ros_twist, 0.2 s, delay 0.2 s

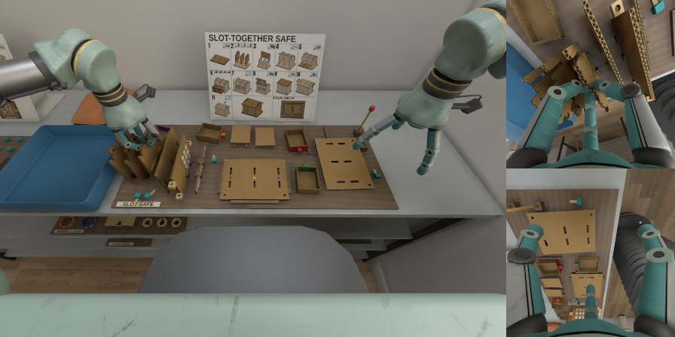R 422 -335 198, 0 0 -100, -86 51 0, 142, tips 0 -82 147, 71 41 147, -71 41 147. L 486 309 134, 1 -1 -100, -1 -100 1, 2, tips 0 13 146, 6 -4 145, -6 -4 145. Base. Head 0 54. Camera 99 0 558, 58 0 -82, 0 -100 0

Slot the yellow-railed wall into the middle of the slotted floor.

right_twist: {linear: {x: 0.000, y: 0.000, z: 0.000}, angular: {x: 0.00, y: 0.00, z: 0.00}}
right_gripper: {position: 0.142}
right_thumb: {thumb_x: 0.000, thumb_y: 0.000, thumb_z: 0.000}
right_index: {index_x: 0.000, index_y: 0.000, index_z: 0.000}
right_middle: {middle_x: 0.000, middle_y: 0.000, middle_z: 0.000}
left_twist: {linear: {x: 0.000, y: 0.000, z: 0.000}, angular: {x: 0.00, y: 0.00, z: 0.00}}
left_gripper: {position: 0.000}
left_thumb: {thumb_x: 0.000, thumb_y: 0.000, thumb_z: 0.000}
left_index: {index_x: 0.000, index_y: 0.000, index_z: 0.000}
left_middle: {middle_x: 0.000, middle_y: 0.000, middle_z: 0.000}
cmd_vel: {linear: {x: 0.000, y: 0.000}, angular: {z: 0.00}}
head: {pan: 0.00, tilt: 0.00}
